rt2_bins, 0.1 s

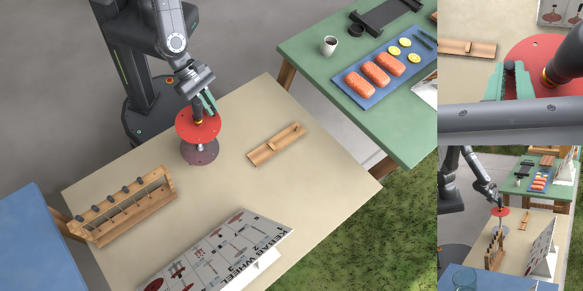R 414 -354 264, 66 -24 -71, -35 -94 -1, 12. Base. Camera 588 -811 1000, -13 43 -89, 93 36 3

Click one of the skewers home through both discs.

0 128 128 128 128 128 128 199 128 128 128
